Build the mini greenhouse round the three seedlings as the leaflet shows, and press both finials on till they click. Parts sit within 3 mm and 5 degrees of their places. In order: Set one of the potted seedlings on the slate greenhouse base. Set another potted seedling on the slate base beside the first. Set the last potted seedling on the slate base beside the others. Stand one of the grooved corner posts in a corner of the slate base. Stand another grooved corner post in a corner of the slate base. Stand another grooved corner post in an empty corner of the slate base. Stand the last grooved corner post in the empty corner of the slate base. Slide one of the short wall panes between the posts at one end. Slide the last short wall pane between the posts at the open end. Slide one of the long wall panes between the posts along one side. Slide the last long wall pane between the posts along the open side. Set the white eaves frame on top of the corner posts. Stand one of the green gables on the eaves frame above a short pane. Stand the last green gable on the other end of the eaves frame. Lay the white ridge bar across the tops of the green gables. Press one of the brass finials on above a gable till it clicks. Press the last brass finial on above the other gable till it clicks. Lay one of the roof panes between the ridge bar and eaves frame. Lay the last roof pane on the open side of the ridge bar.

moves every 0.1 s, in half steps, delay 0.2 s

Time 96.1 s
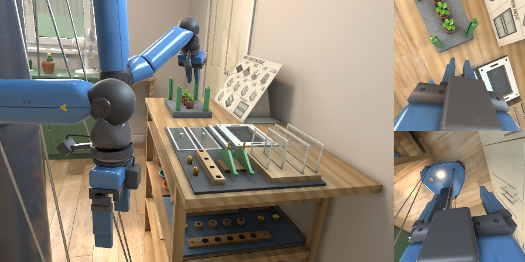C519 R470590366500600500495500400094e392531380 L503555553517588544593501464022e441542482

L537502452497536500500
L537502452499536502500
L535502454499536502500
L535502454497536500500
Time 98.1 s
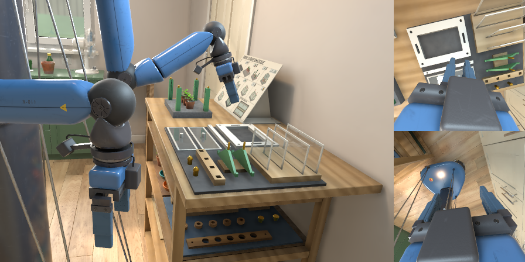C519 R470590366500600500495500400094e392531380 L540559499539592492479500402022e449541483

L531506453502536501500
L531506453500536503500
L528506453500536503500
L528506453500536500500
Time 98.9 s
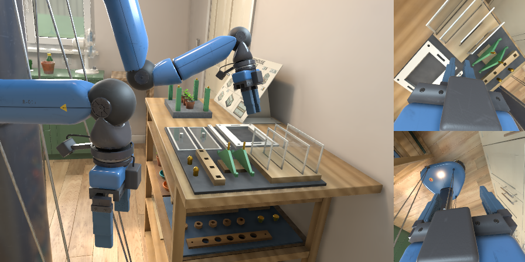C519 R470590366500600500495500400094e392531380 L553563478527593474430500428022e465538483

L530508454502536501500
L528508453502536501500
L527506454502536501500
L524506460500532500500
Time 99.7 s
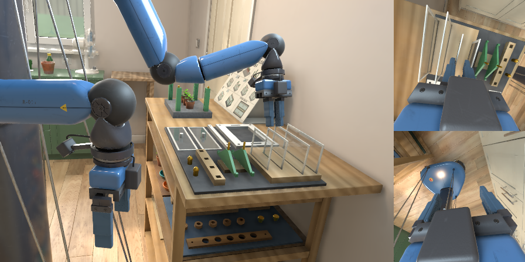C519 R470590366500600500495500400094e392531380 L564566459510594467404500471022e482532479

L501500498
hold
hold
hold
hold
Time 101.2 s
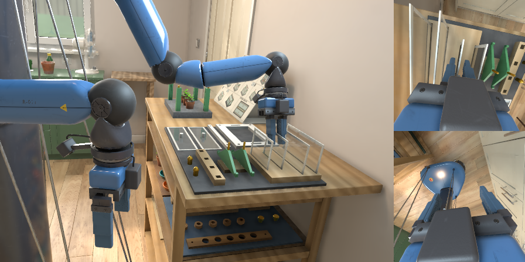C519 R470590366500600500495500400094e392531380 L565580456508594466403500475022e481532479

L500502500
L498500499500498500479
hold
hold
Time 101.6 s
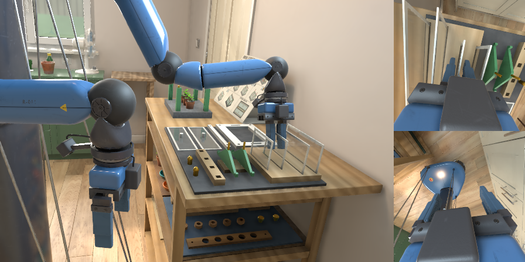C519 R470590366500600500495500400094e392531380 L565582456509594466403500474022e481532479

hold
hold
hold
hold
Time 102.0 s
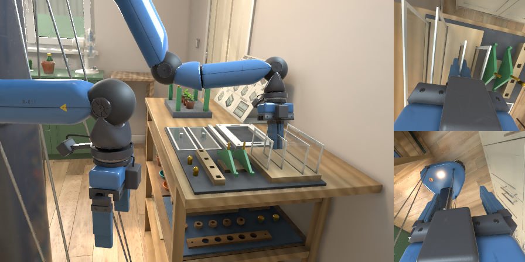C519 R470590366500600500495500400094e392531380 L565582456509594466403500474006e481532479

hold
L500486500
L500472500
L499456502
L499446504
L495446517502494501500
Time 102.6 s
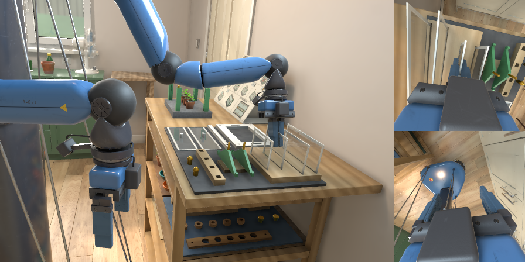C519 R470590366500600500495500400094e392531380 L565577456509594467403500474006e481532479

L492454533502486501500
L487468555500478500500
L482480575500472500500
L479484588500468500500
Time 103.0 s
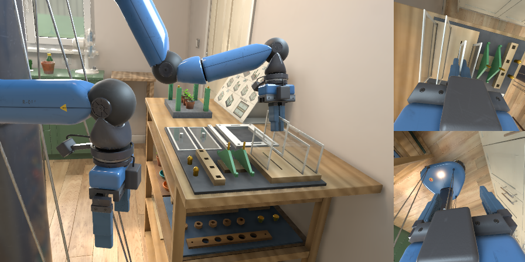C519 R470590366500600500495500400094e392531380 L564566461511594468406500467006e480532481

L475484595500464500500
L475484598500464500500
L474484599500464500500
L472482601500462500500
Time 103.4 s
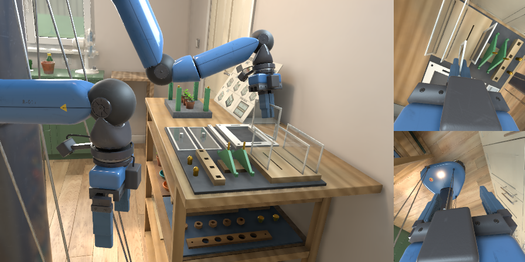C519 R470590366500600500495500400094e392531380 L560563481519594471417500444006e474535487

L470482601502462501500
L470482601502464501500
L468482603500464500500
L467482604500466500500
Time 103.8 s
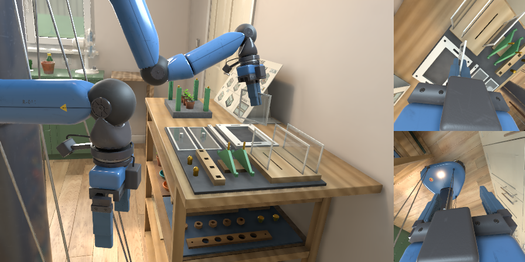C519 R470590366500600500495500400094e392531380 L554559503526594478436500423006e470536492

L466482603500466500500
L464482602502466501500
L463482600502468501500
L461482599500472500500
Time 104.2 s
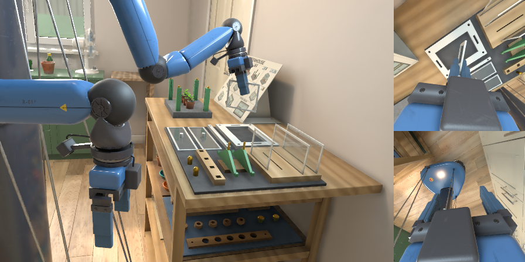C519 R470590366500600500495500400094e392531380 L547555527531594485459499409006e468535499

L458482599501472498500
L455482599503474500500
L452482597502476501500
L449482594500478500500
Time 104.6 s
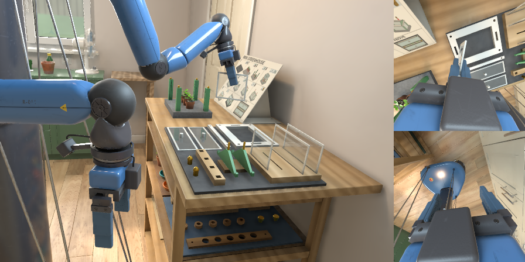C519 R470590366500600500495500400094e392531380 L539551549534594493480500402006e467534507

L447482594500480500500
L447482594502482501500
L446482591502482501500
L444482591500484500500
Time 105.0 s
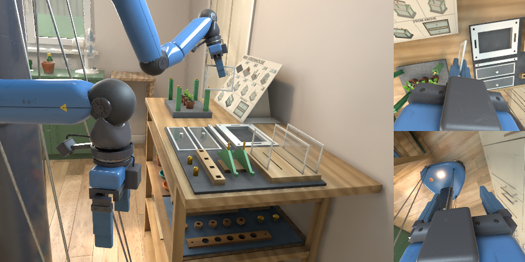C519 R470590366500600500495500400094e392531380 L528547570535594498496499400006e465530517

L442482590500486500500
L442484590502486501500
L442484590502486501500
L441482589500486500500
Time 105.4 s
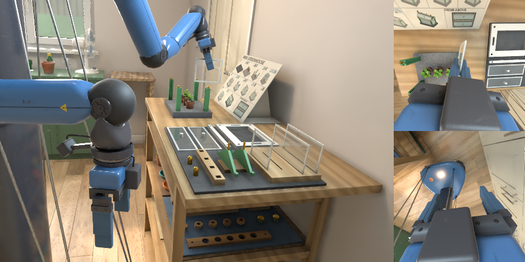C519 R470590366500600500495500400094e392531380 L516544591535594502508499400006e463525528

L439482588500488500500
L439484588502488501500
L440484586503488500500
L447488573503490500500
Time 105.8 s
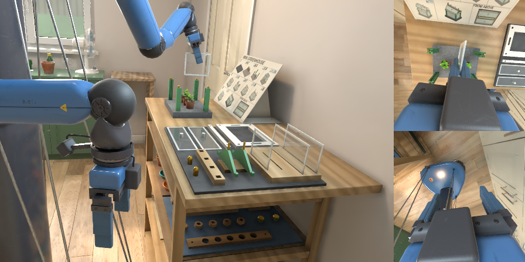C519 R470590366500600500495500400094e392531380 L503540611534594505518499402006e459516540

L457496558502492501500
L471514539
L485532524500498500500
L494538510
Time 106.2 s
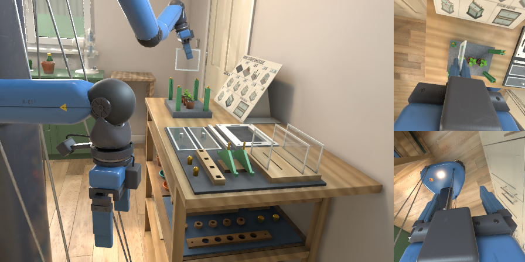C519 R470590366500600500495500400094e392531380 L493539626533594508525500403006e455509548

L499530502
L500518500
L500508500
hold
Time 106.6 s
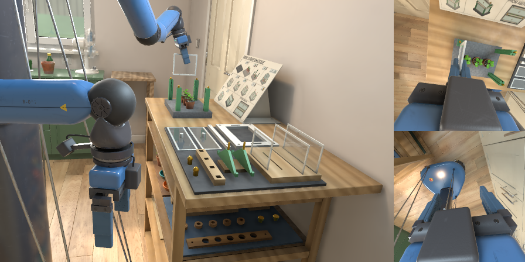C519 R470590366500600500495500400094e392531380 L491546628533594508525500403006e454510548

L500502497
hold
hold
hold
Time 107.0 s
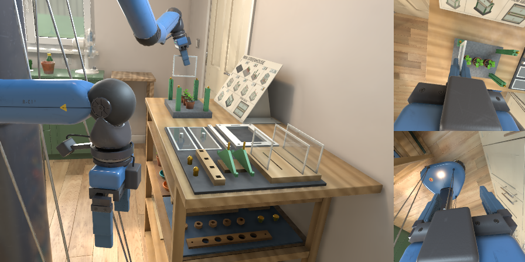C519 R470590366500600500495500400094e392531380 L491547628533594508525500403006e454510548

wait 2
L500502500
L499506502501498498500
L499508502
L500508500
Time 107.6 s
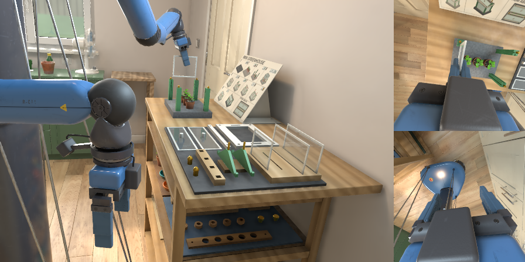C519 R470590366500600500495500400094e392531380 L491548628534594509526500403006e454511547

L500510500
L500510500
L500510500
L500510500
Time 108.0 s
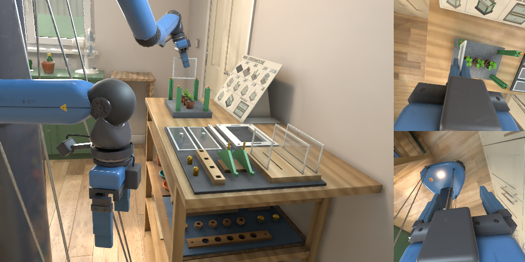C519 R470590366500600500495500400094e392531380 L491550629534594509526500403006e454511547

L500508500
L500508500
L500506500
hold
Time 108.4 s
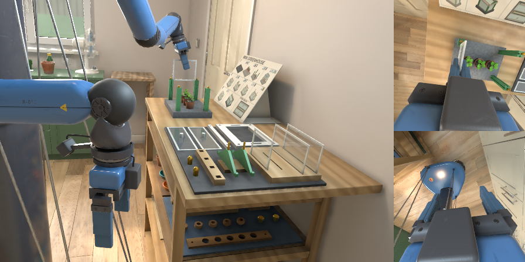C519 R470590366500600500495500400094e392531380 L491552629534594509526500403006e454511547

hold
L498512499
L498526499
L500540500
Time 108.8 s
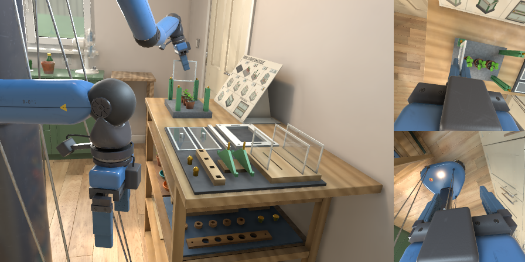C519 R470590366500600500495500400094e392531380 L491554629534594509526500403006e454512546

L500550500
L501556498
L500554500
L500552500
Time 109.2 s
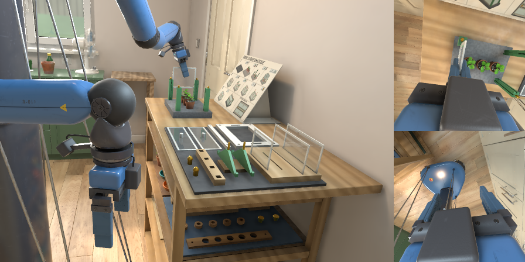C519 R470590366500600500495500400094e392531380 L491565629534594509526500403006e454513545

L500548500
L500538500
L498526499
L498514499
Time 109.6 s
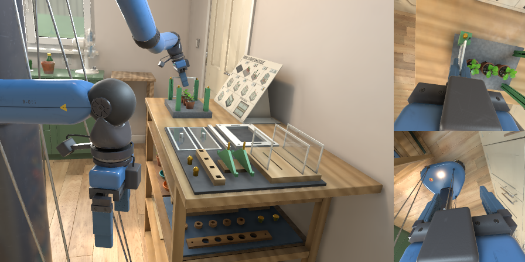C519 R470590366500600500495500400094e392531380 L491575629534594509526500403006e454512546

hold
hold
hold
L500500500500500500512
hold
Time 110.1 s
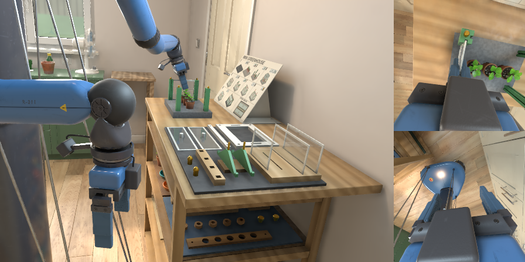C519 R470590366500600500495500400094e392531380 L491577629534594509526500403006e454512546

hold
hold
hold
hold
hold
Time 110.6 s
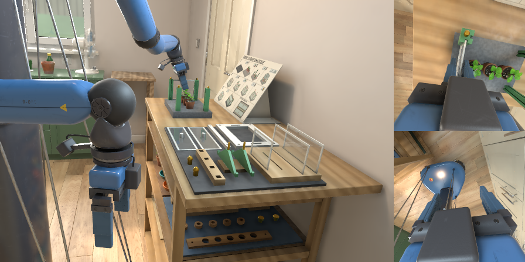C519 R470590366500600500495500400094e392531380 L491577629534594509526500403018e454512546

hold
L498488499
L496474499
L493460499
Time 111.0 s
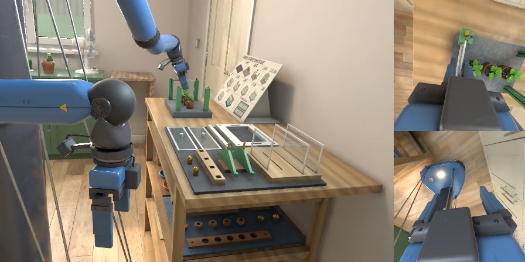C519 R470590366500600500495500400094e392531380 L491576628534594509526500403018e454513546

L491450498
L493446496
L495446496500500500504
L502444491500502500500
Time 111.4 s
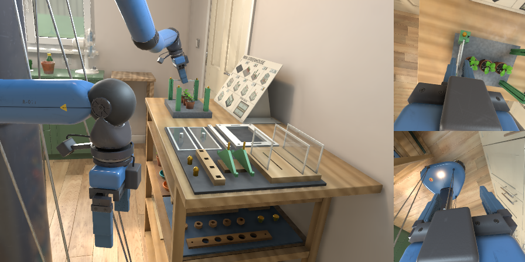C519 R470590366500600500495500400094e392531380 L490566628534594509526500403018e453514545

L512448484500506500500
L529468467498510499500
L545488452500514497500
L558498437500520497500
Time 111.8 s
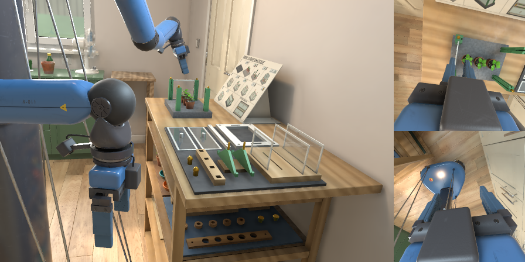C519 R470590366500600500495500400094e392531380 L492556624534594508522500402022e454515543

L566500425500524497500
L571500419501526496500
L571500416500526494500
L570500415498526496500
